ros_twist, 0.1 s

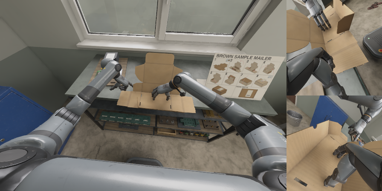R 550 -83 878, 1 2 -100, 3 100 2, 82, tips 17 -3 123, 28 95 125, 6 96 124, -17 96 121. L 583 214 894, -7 30 -95, -18 93 31, 43, tips 20 30 114, 23 -31 80, 6 -28 84, -22 -144 98. Base. Head 5 52. Camera 122 8 1444, 62 5 -79, 9 -100 0

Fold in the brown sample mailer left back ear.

right_twist: {linear: {x: 0.000, y: 0.000, z: 0.000}, angular: {x: 0.00, y: 0.00, z: 0.00}}
right_gripper: {position: 0.067}
right_thumb: {thumb_x: 0.000, thumb_y: 0.000, thumb_z: 0.000}
right_index: {index_x: 0.000, index_y: 0.000, index_z: 0.000}
right_middle: {middle_x: 0.000, middle_y: 0.000, middle_z: 0.000}
right_ring: {ring_x: 0.000, ring_y: 0.000, ring_z: 0.000}
left_twist: {linear: {x: -0.121, y: -0.035, z: 0.053}, angular: {x: 0.02, y: -0.01, z: 0.20}}
left_gripper: {position: 0.044}
left_thumb: {thumb_x: 0.000, thumb_y: 0.000, thumb_z: 0.000}
left_index: {index_x: 0.001, index_y: -0.005, index_z: -0.017}
left_middle: {middle_x: 0.000, middle_y: -0.003, middle_z: -0.012}
left_ring: {ring_x: 0.000, ring_y: 0.000, ring_z: 0.000}
cmd_vel: {linear: {x: 0.000, y: 0.000}, angular: {z: 0.00}}
head: {pan: 0.00, tilt: 0.00}
